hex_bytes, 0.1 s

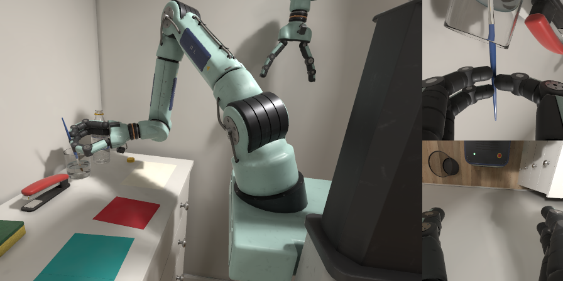R 288 -21 866, 0 100 0, -100 0 8, 152, tips 0 -92 177, 15 90 178, -15 90 178. L -428 244 668, -91 13 -40, 42 38 -83, 0, tips 0 14 158, 15 -9 160, -15 -9 159. Camera 1237, 3 29 96, 100 -9 0

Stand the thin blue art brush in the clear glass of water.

800800800800800800000800800800800800800800800800803803803800800800FFF80082C83A8007D68258007E482D
